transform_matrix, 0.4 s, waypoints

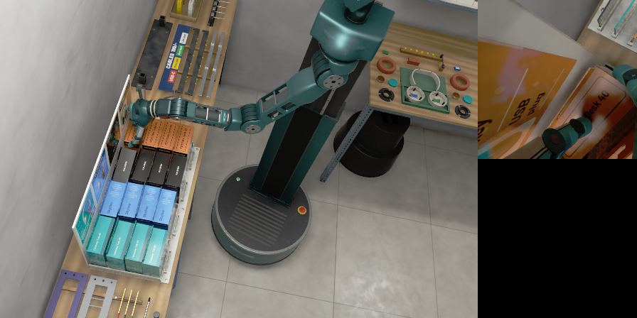R 355 -575 168, 14 -51 -85, -22 82 -53, 112, tips 0 35 135, 68 39 153, -69 40 152. Base. Camera 1152 6 1594, -52 -10 -85, -42 90 15
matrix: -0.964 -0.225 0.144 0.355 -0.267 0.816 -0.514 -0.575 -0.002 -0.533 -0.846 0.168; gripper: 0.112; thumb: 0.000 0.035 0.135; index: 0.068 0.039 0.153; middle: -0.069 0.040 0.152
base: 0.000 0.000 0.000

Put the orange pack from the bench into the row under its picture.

matrix: -0.964 -0.223 0.146 0.354 -0.266 0.816 -0.512 -0.574 -0.005 -0.533 -0.846 0.167; gripper: 0.111; index: 0.069 0.040 0.155; middle: -0.068 0.039 0.153
